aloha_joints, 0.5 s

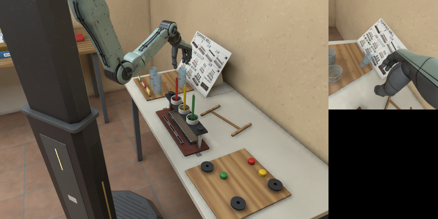R joints 11 11 101 -2 -75 2, 639 -90 242, -1 -1 -100, 98 -22 -1, 65, tips 20 14 149, 31 99 150, 8 98 150, -13 48 79. Torso joints 823. Base. Camera -599 -684 898, 71 40 -58, 48 -88 -2
[0.184, 0.185, 1.756, -0.027, -1.304, 0.031, 0.56, 0.020, 0.014, 0.149, 0.031, 0.099, 0.150, 0.008, 0.098, 0.150, -0.013, 0.048, 0.079, 0.823, 0.000, 0.000, 0.000]

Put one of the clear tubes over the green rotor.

[0.079, 0.416, 1.338, -0.098, -1.112, 0.153, 0.49, 0.020, 0.021, 0.149, 0.031, 0.094, 0.150, 0.008, 0.093, 0.150, -0.013, 0.048, 0.078, 0.823, 0.000, 0.000, 0.000]
